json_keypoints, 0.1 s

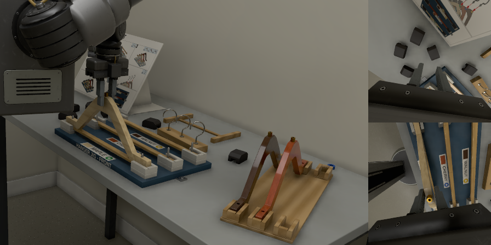R 287 67 987, 0 0 -100, 97 26 0, 24. L 401 431 962, 0 0 -100, 74 -67 0, 32. Base. Camera -139 -1176 1359, 46 84 -30, 89 -45 9
{"right": {"points": [287.5, 67.0, 1106.8, 265.8, 61.7, 986.9, 308.4, 73.0, 986.8]}, "left": {"points": [401.0, 430.7, 1082.3, 420.2, 413.7, 962.2, 381.5, 448.4, 962.4]}, "base": [0.0, 0.0, 0.000]}

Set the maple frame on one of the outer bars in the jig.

{"right": {"points": [287.3, 67.7, 1106.7, 259.1, 60.1, 986.8, 315.0, 74.9, 986.6]}, "left": {"points": [401.3, 430.4, 1082.3, 420.4, 413.5, 962.2, 381.7, 448.2, 962.4]}}
